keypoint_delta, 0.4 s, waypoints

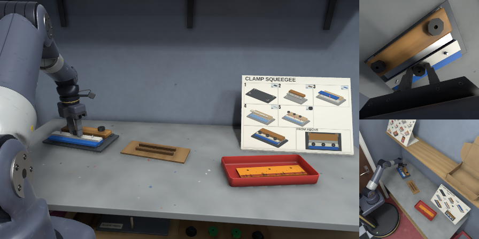R -412 405 842, 1 100 0, 85 -1 -52, 36. Base. Camera 458, 0 38 92, 100 -1 0

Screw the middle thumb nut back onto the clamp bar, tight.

R500500500504500479499500522 B500500500
